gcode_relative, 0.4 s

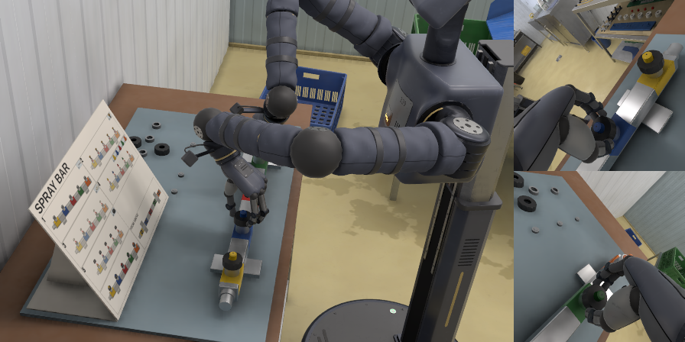R 413 -135 103, 0 0 -100, 8 -100 0, 34, tips 16 23 125, 24 72 125, 6 72 125, -10 43 56, -22 42 51. L 488 143 103, 0 -1 -100, 77 -64 0, 34, tips 15 -19 124, 24 -68 125, 7 -70 126, -10 -43 56, -22 -42 51. Camera 665 1330 1063, -14 -81 -57, -99 13 5

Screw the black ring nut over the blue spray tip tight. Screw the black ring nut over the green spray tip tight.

T1 G91 G1 X-0.3 Y0.0 Z0.0 A0.0 B-0.1 C4.5 S40.5
T1 M100 (thumb) -2.2 -20.1 3.9
T1 M100 (index) 1.3 12.7 2.1
T1 M100 (middle) -0.3 10.7 2.3
T2 G91 G1 X0.2 Y-0.4 Z0.0 A0.0 B-0.2 C4.6 S41.2
T2 M100 (thumb) 1.6 20.9 3.8
T2 M100 (index) 1.6 -12.5 2.3
T2 M100 (middle) 0.6 -13.5 3.0
